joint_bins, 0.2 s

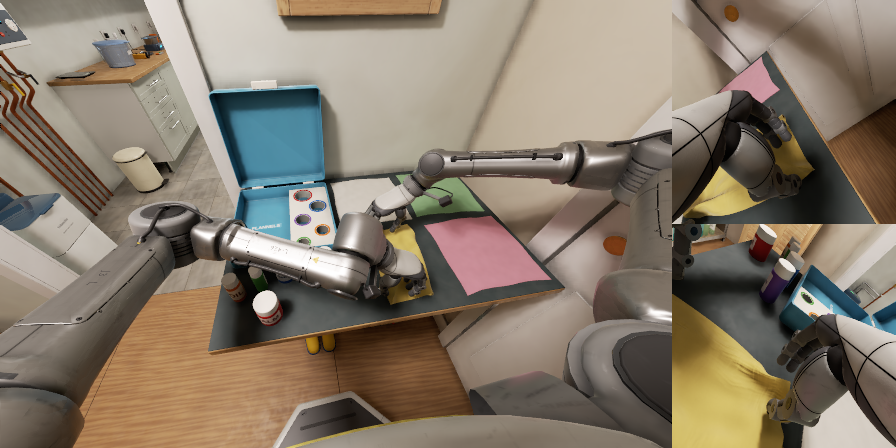R joints 69 76 -78 114 117 -46 -51, 553 -250 39, 0 2 -100, 3 100 2, 46, tips 14 20 134, 25 82 135, 6 81 135, -12 82 131. L joints 74 16 -83 121 51 -56 33, 359 -220 37, 0 -2 -100, 4 100 -2, 45, tips 14 -20 134, 25 -82 135, 7 -81 135, -12 -82 132. Torso joints 692. Base. Head -12 46. Camera 135 -19 541, 68 -14 -72, -20 -98 0

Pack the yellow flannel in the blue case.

128 128 128 128 128 127 128 113 128 128 128 128 128 128 128 128 128 128 128 128 129 128 129 128 129 128 128 111 128 128 128 128 128 128 128 128 128 128 128 128 128 128 128 128 128 128
